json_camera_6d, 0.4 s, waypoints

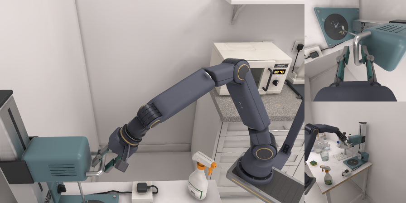R -149 187 717, -62 66 43, -78 -50 -37, 32. Camera 1740, 0 -83 -56
{"arm": {"position": [-0.149, 0.187, 0.717], "rotation": [0.029, 0.562, -0.827, -0.783, -0.501, -0.368], "gripper": 0.032}}

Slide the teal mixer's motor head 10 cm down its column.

{"arm": {"position": [-0.100, 0.134, 0.683], "rotation": [0.028, 0.561, -0.828, -0.784, -0.502, -0.366], "gripper": 0.032}}
